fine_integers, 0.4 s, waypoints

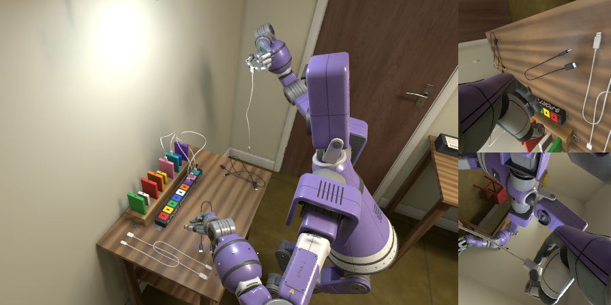R 450 -210 586, 38 89 -24, -92 39 1, 4, tips 18 33 107, 18 60 108, 6 45 63, -10 43 55. L 464 248 165, 88 6 -48, 21 85 49, 20, tips 15 -29 124, 24 -64 125, 6 -64 125, -10 -40 66. Base. Camera 178 767 1049, 24 -71 -66, -92 -38 8
45007,-20965,58583,-10388,15789,8237,404,1786,3308,10664,1824,5957,10811,645,4467,6265,-995,4298,5546,46369,24797,16479,5428,20221,3986,1968,1479,-2940,12420,2380,-6410,12523,628,-6406,12469,-987,-4046,6611,0,0,0

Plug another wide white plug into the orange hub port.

44953,-21153,58580,-10270,15909,8196,0,1895,4895,9769,2107,4512,9924,647,4445,6276,-992,4230,5601,46359,24719,16547,5419,20214,3979,1923,1495,-2965,12417,2378,-6382,12522,626,-6412,12467,-990,-4055,6651,-7,-119,0
